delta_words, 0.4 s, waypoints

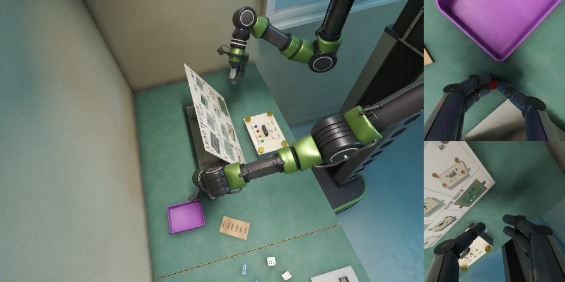R 40 748 770, 0 100 0, 42 0 91, 29, tips 0 -24 145, 12 23 146, -12 23 147. L -99 908 322, 0 100 0, -76 0 65, 9, tips 0 13 145, 12 -14 147, -12 -14 146. Base. Camera 926, -8 85 52, 100 9 0

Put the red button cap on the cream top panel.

R right 0 close 1t500500500i500500501m500500500 L right 8 up 19 near 7 close 9t500496499i500503499m500502499 B500500500
